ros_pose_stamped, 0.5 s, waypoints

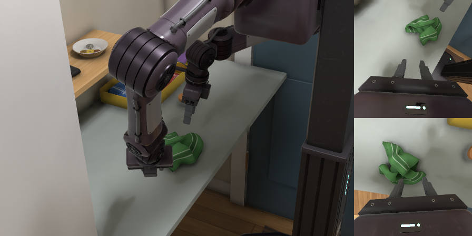R 315 -16 112, 17 5 -98, 25 -97 0, 50. L 283 256 120, 30 -54 -79, -87 -50 1, 36. Base. Camera -323 1167 995, 42 -72 -55, -88 -48 -3
right_pose: {position: {x: 0.3152, y: -0.0160, z: 0.1117}, orientation: {x: -0.988, y: -0.126, z: -0.087, w: 0.013}}
right_gripper: {position: 0.0499}
left_pose: {position: {x: 0.2825, y: 0.2556, z: 0.1196}, orientation: {x: 0.819, y: -0.472, z: 0.281, w: 0.165}}
left_gripper: {position: 0.0357}
base: {forward: 0.0000, left: 0.0000, turn_left: 0.000}

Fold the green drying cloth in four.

right_pose: {position: {x: 0.2979, y: -0.0506, z: 0.1187}, orientation: {x: -0.971, y: -0.214, z: -0.103, w: 0.021}}
left_pose: {position: {x: 0.2827, y: 0.2555, z: 0.1197}, orientation: {x: 0.819, y: -0.472, z: 0.281, w: 0.165}}
